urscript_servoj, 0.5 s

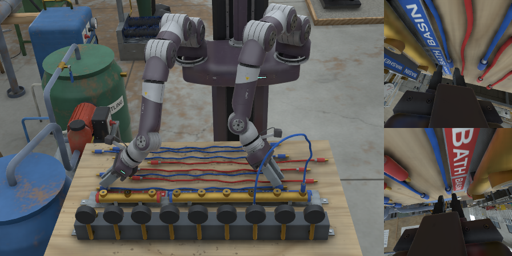R joints 12 62 22 64 -71 47 -45, 532 -446 38, 1 -71 -70, 100 2 0, 19. L joints -27 56 19 80 -65 44 -22, 521 113 38, 31 56 -77, -94 32 -15, 28. Torso joints 726. Base. Camera 1736 -16 1084, -82 -9 -57, -7 100 -5
servoj([0.2062, 1.0824, 0.3834, 1.1086, -1.2346, 0.8251, -0.7860]) # right
rq_move(203) # right
servoj([-0.4722, 0.9797, 0.3357, 1.4045, -1.1424, 0.7751, -0.3848]) # left
rq_move(178) # left
set_torso([0.726])
set_base([0.000, 0.000, 0.0000])

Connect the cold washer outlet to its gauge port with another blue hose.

servoj([0.2097, 1.0995, 0.4051, 1.1001, -1.2701, 0.8094, -0.7428]) # right
servoj([-0.4879, 0.9839, 0.3808, 1.4168, -1.1929, 0.7558, -0.2941]) # left
